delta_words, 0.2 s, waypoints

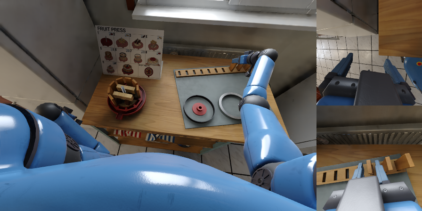R 530 581 655, -6 72 69, 100 -1 9, 36. L -476 618 253, -30 92 27, 87 38 -32, 94. Base. Camera 686, 0 88 48, 100 0 0

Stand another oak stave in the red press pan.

R right 0 close 36 L right 0 B500500500
